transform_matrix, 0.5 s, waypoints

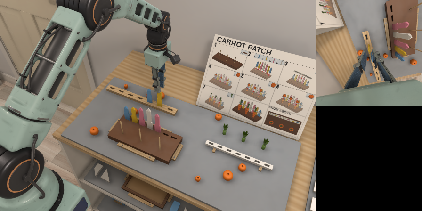R 621 -29 143, -1 0 -100, -100 1 1, 22. Base. Camera -95 -427 912, 59 34 -73, 47 -88 -3
matrix: -0.008 -1.000 -0.007 0.621 -1.000 0.008 0.001 -0.029 -0.001 0.007 -1.000 0.143; gripper: 0.022
base: 0.000 0.000 0.000

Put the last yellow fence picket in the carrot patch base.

matrix: 0.000 -1.000 -0.006 0.619 -1.000 0.000 0.001 -0.028 -0.001 0.006 -1.000 0.102
